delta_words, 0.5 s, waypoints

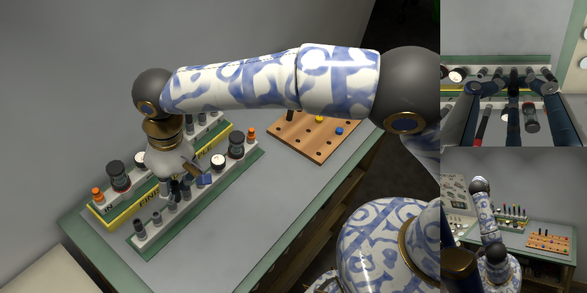R -95 613 401, 0 100 0, -96 0 -29, 12, tips 0 -14 146, 12 7 146, -12 7 146. Base. Camera 770, -1 77 64, 100 1 0

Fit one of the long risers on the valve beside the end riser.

R left 46 down 12 near 19 tipaway 0 close 12t500514493i482490488m518490488
